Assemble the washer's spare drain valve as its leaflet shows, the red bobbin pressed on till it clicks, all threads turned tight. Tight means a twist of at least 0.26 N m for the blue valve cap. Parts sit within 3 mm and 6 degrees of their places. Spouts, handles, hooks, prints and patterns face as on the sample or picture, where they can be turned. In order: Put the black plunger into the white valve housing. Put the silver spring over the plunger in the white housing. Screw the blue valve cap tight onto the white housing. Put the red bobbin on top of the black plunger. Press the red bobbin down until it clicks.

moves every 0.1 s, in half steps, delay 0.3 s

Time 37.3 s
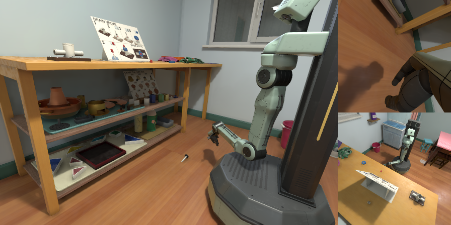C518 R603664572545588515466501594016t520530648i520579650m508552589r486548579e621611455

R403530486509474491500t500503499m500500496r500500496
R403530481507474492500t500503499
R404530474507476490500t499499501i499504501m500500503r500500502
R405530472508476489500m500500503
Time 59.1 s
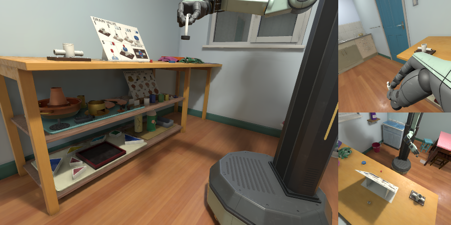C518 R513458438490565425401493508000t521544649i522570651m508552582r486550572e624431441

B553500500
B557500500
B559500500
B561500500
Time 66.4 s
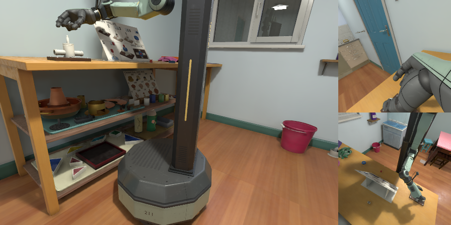C518 R374463471491562422400495508036t519519650i521595652m507554608r486549579e485431477

hold
R498498501500502500500t500501500i500499500m500498499
R493490508504506498500t500505501i500495500m500492500
R486482518510510498500t500508501i500493500m500489500
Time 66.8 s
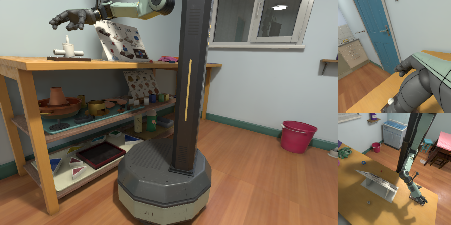C518 R374463471491562422400495507114t519488648i530623650m508621650r486549579e485431477

R479474530515518495500t500510501i500493499m500489501
R472466540521526492500t500511500m500489500
R469464543523530493500t500511500i500495499m500489500
R469466543523530492500t500510500i500493500m500489500
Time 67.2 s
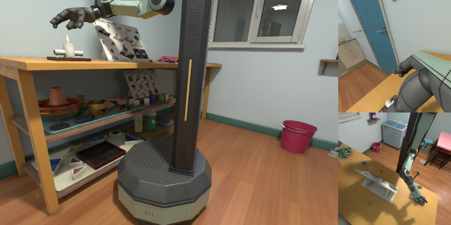C518 R372461473489565424401496512105t519493649i530616652m508617650r486549579e485431477

R472470544522530490500t500510500i500491500m500490500
R473474546521530488500t500510500i500490500m500490500
R474478548519530489500t500510500i500490500m500489500
R475480549519530489500t500509500i500490500m500489500
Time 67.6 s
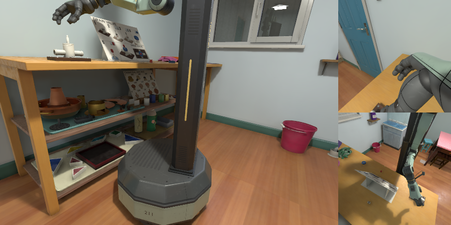C518 R366455483479576439405499532080t519506649i530608650m508603650r486549579e485431477

R477484550518532487500t500509500i500490500m500495500
R479488550516532486500t500509500i500489500m500495500
R480492551515532484500t500508500i500494500m500496500
R481496553514532482500t500503500i500495500
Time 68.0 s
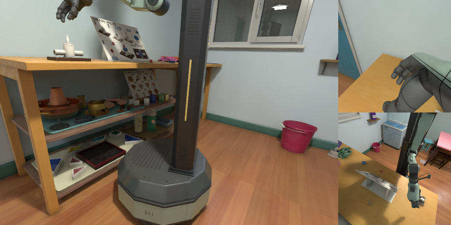C518 R360450495474586457415501553054t519518649i530595650m508589650r486549579e479431480

R483500554512532483500i500497499
R486504555510534484500t500504499i500496499m500497499r500500498
R490508558508534485500t500502500i501500500m501500500r500499500
R490510560508534485500t500501500
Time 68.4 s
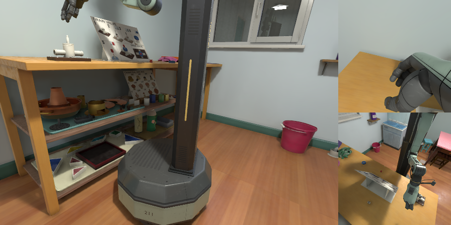C518 R356448505475592471429503570038t519527649i530585650m508584650r486549579e469431483

R493512561506534484500i500501500
R494516562504534485500m500501500
R497520565505534487500
R500520566505536487500
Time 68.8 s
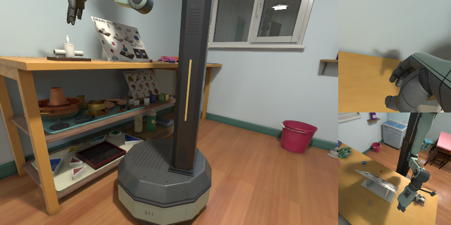C518 R353450520481597484453505588034t519529649i531583650m508583650r486548579e459429485

R503522567503536488500
R505526568501536488500
R510528573499536489500
R511528575500536491500
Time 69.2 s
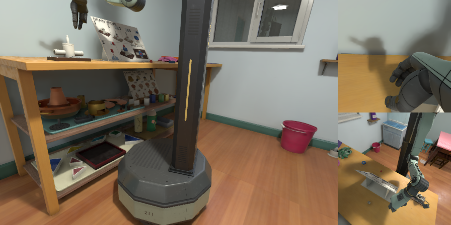C518 R353454535488599491478506597035t519529649i531583650m508584650r486548579e448426489

R513530575498538492500
R519530577499538494500
R520530581499536494500
R523530582500536496500
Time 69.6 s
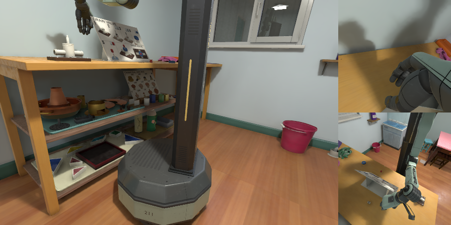C518 R355460551493600493507508599035t519529649i531583650m508584650r486548579e440422495

R527530587501538497500
R533530588499538498500
R533524584499534498500
R529518577501528497500
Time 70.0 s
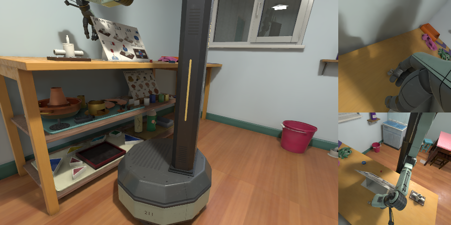C518 R359466566496600492531509595035t519529649i531583650m508584650r486548579e432416504

R524512560502520499500
R519508540500512500500
R509504520500506500500
hold
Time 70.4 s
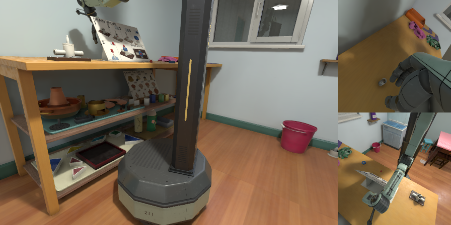C518 R366472585495600493556509583035t519529649i531583650m508584650r486548579e427409515

R499498498
hold
R500502500
R502514504502498499500
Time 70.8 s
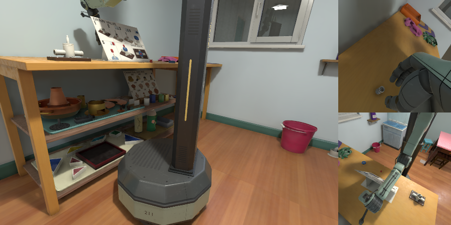C518 R369473593495600493563509577035t519529649i531583650m508584650r486548579e425406519

R502528510504496498500
R502546514504494498500
R504558518
R504560514
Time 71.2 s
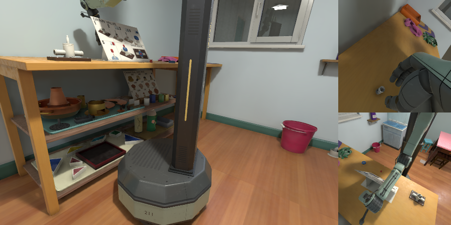C518 R370475593495600494562508578035t519529649i531583650m508584650r486548579e425406519

R502552508
R502540504
R501526502
R500512500
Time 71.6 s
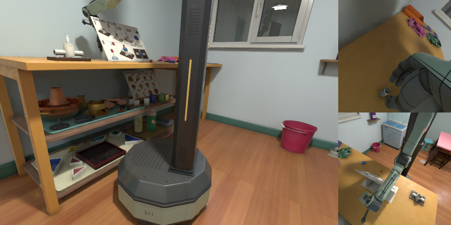C518 R370485596497600495560506580035t519529649i531583650m508584650r486548579e423403522

hold
hold
Rt500502500i500499500m500498500
Rt500505500i500496500m500495500
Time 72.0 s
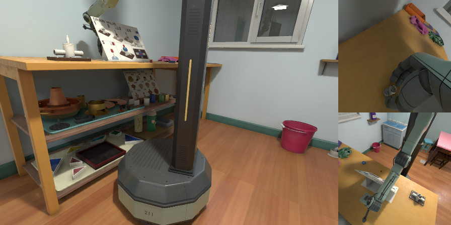C518 R370493597496600495560506580035t519529649i531583650m508584650r486548579e420399525

Rt500505500
Rt500505500i500496500m500495500
Rt500504500i500496500m500495500
Rt500504500i500496500m500495500
Rt500504500i500496500m500495500
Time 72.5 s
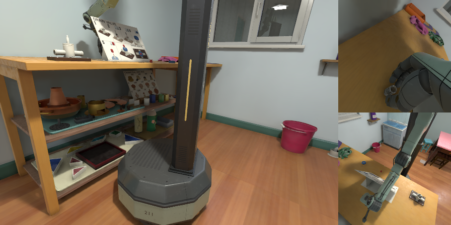C518 R370493597496600495560506580027t519533649i531580650m508580650r486548579e420399525

Rt500504500i500496500m500495500
Rt500505500i500496500m500495500
Rt499500500i500496500m500499500
Rt500500499i500495500
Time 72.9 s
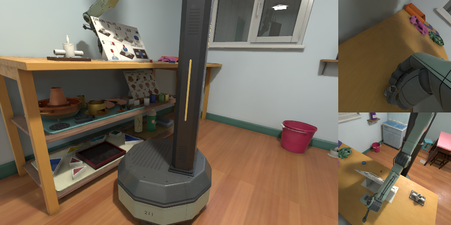C518 R370493597496600495560506580018t520537649i531576650m508574650r486548579e420399525

Rt500506498i500499499m499497498
R500500500t501508498r500501497
R500490500t501507499m500497499r500500496
R499480498500498500500
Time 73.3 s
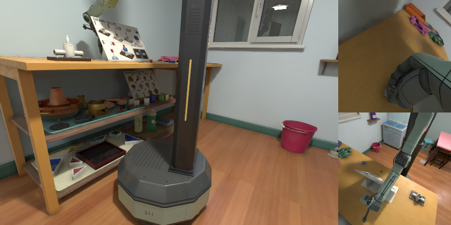C518 R370493597496600495560506580014t519538649i531571650m509572650r486548579e420399525

R491476485500492500500t500504499i499498500r500501497
R481474469500486500500
R475468452500480500500
R473462442500474500500t500505499m500496499r500500499
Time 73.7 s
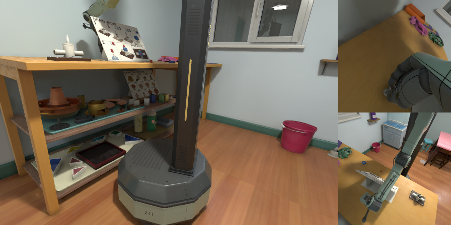C518 R370491597496600495560506580012t520540649i531573650m508571650r486548576e422401524

R470458437500470500500t500506499r500500498
R470454430500466500500
R470454428500464500500r500501498
R473458429500462500500i500497499
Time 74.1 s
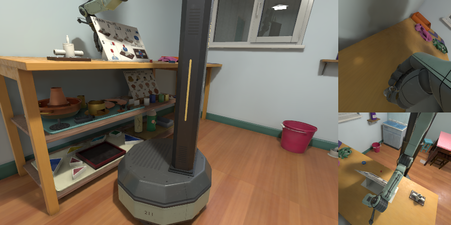C518 R365484587497600495547506588013t520540649i530573650m508571650r486549574e427410514

R478462429500462500500
R481464432500462500500
R486468433497462499500
R490470436497464499500
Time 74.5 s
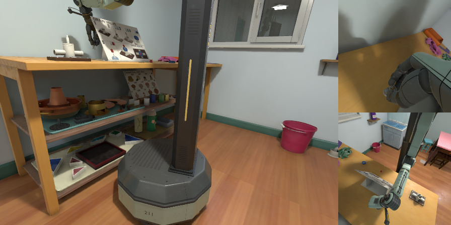C518 R360475574498600495526505596012t520540649i530573650m509571651r486550572e433417504

R493474437500464500500
R497476437500462500500
R500478438498462501500
R502482439498464501500
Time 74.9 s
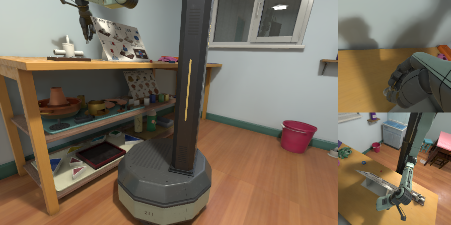C518 R356467559500600494497506600012t520540649i531572650m509571651r486550571e440422497

R505484440499464498500
R508486441499464498500
R510488440498464501500
R513490439498462501500
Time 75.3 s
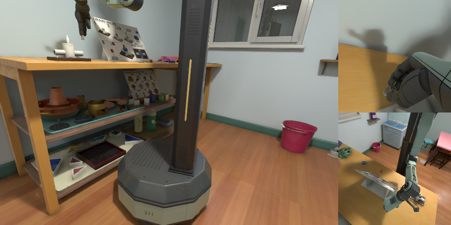C518 R356461543502600495466505594012t520540649i531572650m509571651r486550571e447425491

R516492440498462501500
R516494440497464499500
R518496439499464498500
R519498438500464500500
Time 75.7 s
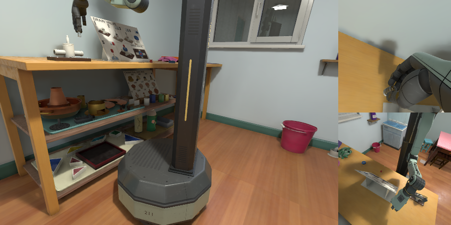C518 R358458530503600496441505581012t520540649i531572650m509571651r486550571e455428487

R520500435498464501500
R520500433498464501500
R521500433499464498500
R522504430499462498500
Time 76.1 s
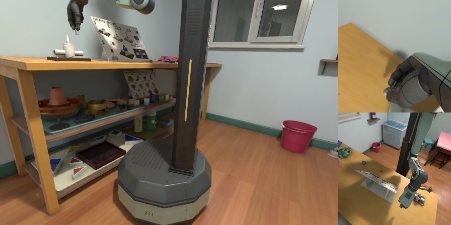C518 R361457518505600497423505564012t520540649i531572650m509571651r486550571e463430484

R521504428497462499500
R522506425497464499500
R521506422498464501500
R522506419498464501500
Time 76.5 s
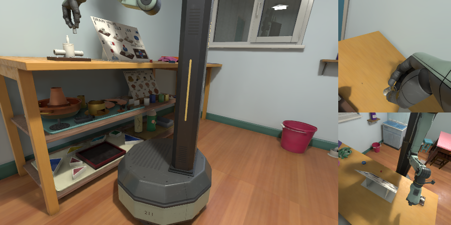C518 R366458501506600499407505536012t520540649i531572650m509571651r486550571e471431481

R521508422497464499500
R518508425499468498500
R514506436499474498500
R511504453497480499500
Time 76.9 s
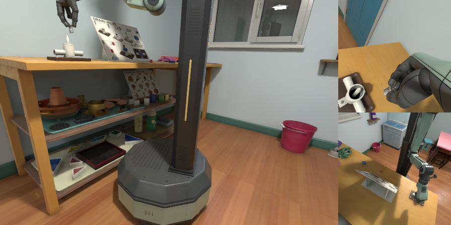C518 R371459484505600501401505509012t520540649i531572650m509571651r486550571e478431480

R506504471498488501500
hold
hold
R498498501497500499500
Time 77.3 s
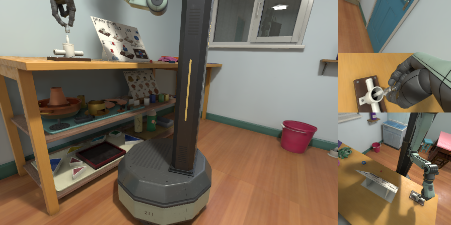C518 R374460470506600502401506488012t520540649i531572650m509571651r486550571e480431480

hold
R500500500
R500504500
R501508502504500503500
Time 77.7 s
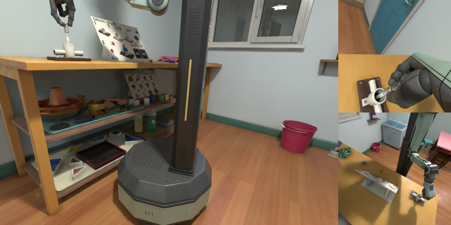C518 R374460468506600502401506486012t520540649i531572650m509571651r486550571e481431480

R499514503
R498520501503500501500
R500524500
R500530500
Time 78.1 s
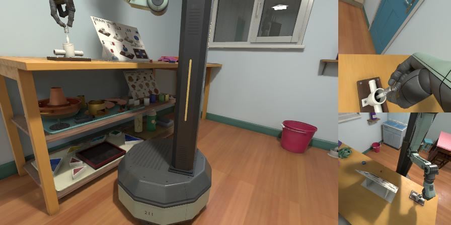C518 R374461468505600502401505486012t520540649i531572650m509571651r486550571e481431480

R500536500
R501544502
R501546502
R500542500
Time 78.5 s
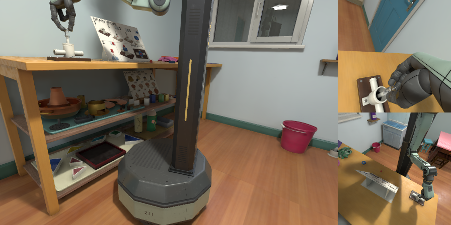C518 R374467469505600503401505486012t520540649i531572650m509571651r486550571e483431480

R500530500
R500520500
R500510500
hold
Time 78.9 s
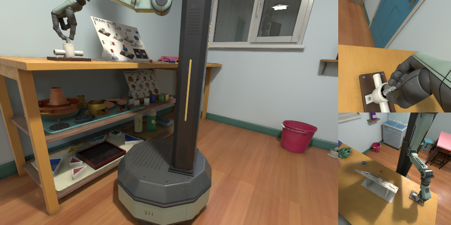C518 R374476469505600503401506486012t520540649i531572650m509571651r486550571e485431480

Rt500505499i500499500
R500502500r500499501
hold
Rt500503499m500498499r500500501
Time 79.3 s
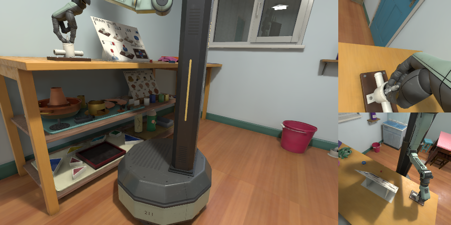C518 R374479469505600503401505486012t520540649i531572650m509571650r486550571e485431480

R500502500500502500500t500501500i500501500m500499500r500501499
Rt500499500m500501500
R500502500500502500500i500502500
Ri500502500m500502500
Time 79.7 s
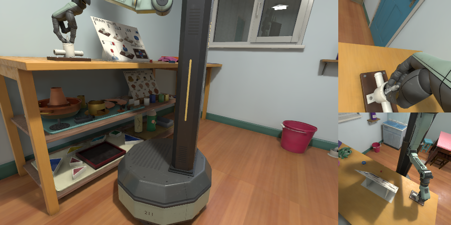C518 R374479469505600503401505486013t520539649i531572650m509571650r486550572e485431480

R500500500500502500500t500499499i500503500m500503500
Rt500496499i500507500m500506500
Rt500493499i500511500m500511500r500499504
R500492500499496503500t500491500i500516501m499515500r500499506
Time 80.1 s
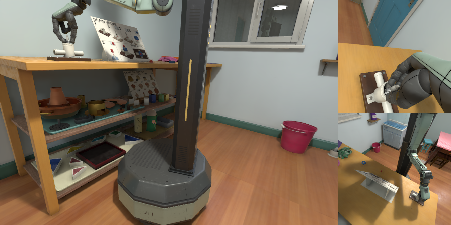C518 R374479469504600503401505488015t520538650i531572650m509571650r486551571e486431480

R500474500496486506500t500491500i500519501m499514500r500499506
R504450505494480507500t500490500i500512500m500509500r500499504
R511426515495480504500t500490500i500507500m500507500r500499503
R524428533498480501500t500489500i500506500m500508500
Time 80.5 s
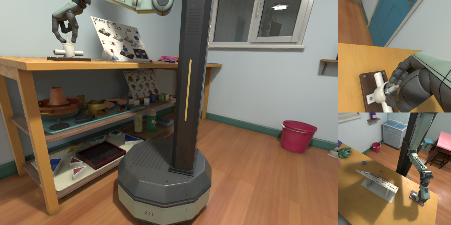C518 R374478469504600503401504487032t520531649i531583650m508583650r486550575e486431480

R542460556500482500500t500489500i500508500m500509500
R554490572500484500500t500491500m500508500
R559502578499484498500i500503500
R561506578501484497500
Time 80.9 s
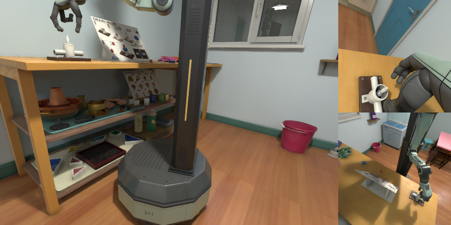C518 R375466471499600500403500474054t520521649i531596650m508593650r486548579e487431479

R558508577501486497500
R557508575501488497500
R558506577
R560506580501500497500
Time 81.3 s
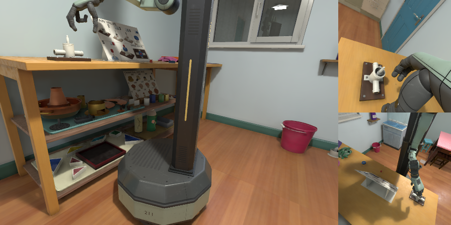C518 R389464488499600500408499460073t519510649i531603650m508602650r486548579e492431475

R562506581501508497500
R563508583501518497500
R563508583503522496500
R563508583503524496500
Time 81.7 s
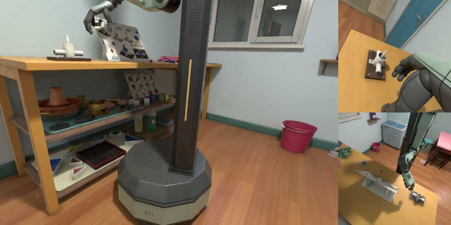C518 R402465505499600500410499455073t519510649i531603650m508602650r486548579e491430470

R564508585501526497500
R567508586501526497500
R568506588501524497500
R566506588501526497500
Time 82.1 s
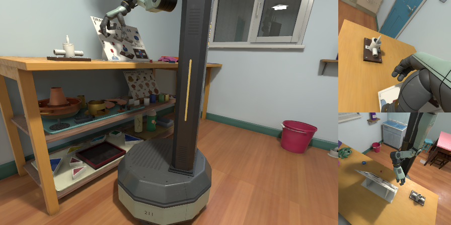C518 R416466523499600500405499469073t519510649i531602650m508602650r486548579e488430466

R566508588500526496500
R568508589502526495500
R568506589503526496500
R568506588501526497500
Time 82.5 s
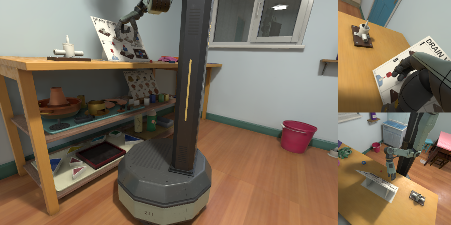C518 R430467541498600500401498488073t519510649i531602650m508602650r486548579e482431470

R568506588501526497500
R566508588501526497500
R567508590501526497500
R568506589501530497500
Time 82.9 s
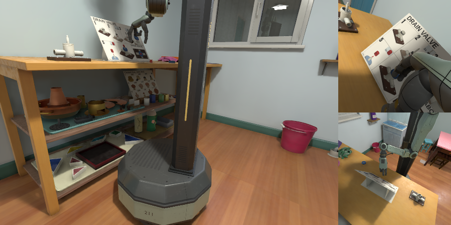C518 R443468558499600500400499504073t519510649i531602650m508602650r486548580e480431480

R568506589501532497500
R568506588501530497500
R568506588501526497500
R568506588502526499500
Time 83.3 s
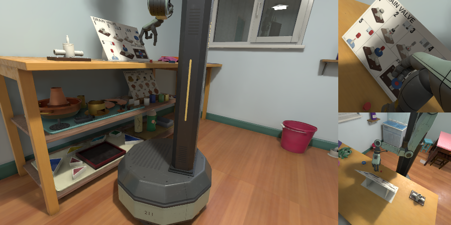C518 R460470579499600500404499527073t519510649i531602650m508602650r486548580e481431493

R566506588502526499500
R566506588501526497500
R568504588501526497500
R568504588502526499500
